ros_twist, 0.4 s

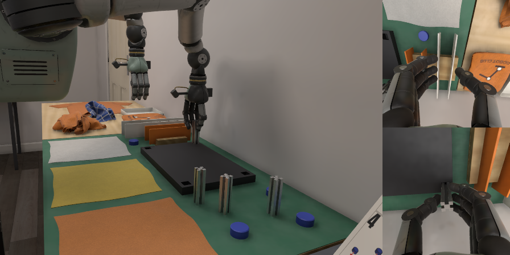R 551 129 91, 2 3 -100, -1 100 3, 16, tips 0 -17 145, 23 13 146, 0 17 148, -23 13 146. L 400 351 174, 1 -1 -100, 0 100 -1, 33, tips 0 26 145, 23 -24 147, 0 -24 147, -23 -24 147. Base. Camera 66 -795 330, 44 87 -23, 90 -44 4

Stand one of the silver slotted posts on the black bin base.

right_twist: {linear: {x: 0.001, y: -0.001, z: -0.012}, angular: {x: 0.00, y: 0.00, z: 0.00}}
right_gripper: {position: 0.001}
right_thumb: {thumb_x: 0.000, thumb_y: 0.000, thumb_z: 0.000}
right_index: {index_x: 0.000, index_y: 0.000, index_z: 0.000}
right_middle: {middle_x: 0.000, middle_y: 0.000, middle_z: 0.000}
right_ring: {ring_x: 0.000, ring_y: 0.000, ring_z: 0.000}
left_twist: {linear: {x: 0.000, y: 0.000, z: 0.000}, angular: {x: 0.00, y: 0.00, z: 0.00}}
left_gripper: {position: 0.033}
left_thumb: {thumb_x: 0.000, thumb_y: 0.000, thumb_z: 0.000}
left_index: {index_x: 0.000, index_y: 0.000, index_z: 0.000}
left_middle: {middle_x: 0.000, middle_y: 0.000, middle_z: 0.000}
left_ring: {ring_x: 0.000, ring_y: 0.000, ring_z: 0.000}
cmd_vel: {linear: {x: 0.000, y: 0.000}, angular: {z: 0.000}}
